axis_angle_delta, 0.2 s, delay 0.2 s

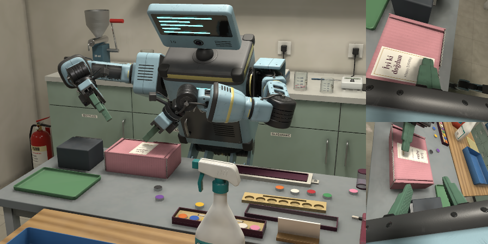R 539 -232 1048, 45 72 -53, 74 3 67, 60. L 530 -78 973, 3 -69 -72, -100 -5 0, 0. Base. Camera 1910 566 1514, -89 -33 -31, -34 94 -1

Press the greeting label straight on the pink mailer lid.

right position: 0.0 0.0 0.0
left position: 0.0 -0.1 -1.4; rotation: -0.12 0.86 -0.50 0.1; gripper: 0.0
base: 0.0 0.0 0.0
